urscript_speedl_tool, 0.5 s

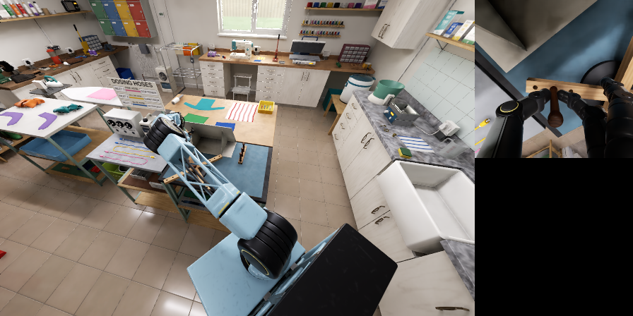R -393 843 861, 1 100 -3, 62 -3 -79, 8, tips 0 -17 175, 30 94 177, 0 15 178, -30 94 176. Base. Camera 947, 0 73 68, 100 0 0

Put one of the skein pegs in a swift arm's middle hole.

speedl(in_tool([0.000, 0.000, 0.000, 0.00, 0.00, 0.00]), a=5)
rq_move(236)
set_thumb([0.000, -0.023, 0.007])
set_index([0.000, 0.000, 0.000])
set_middle([0.000, 0.034, 0.013])
set_ring([0.000, 0.000, 0.000])
set_base([0.000, 0.000, 0.000])
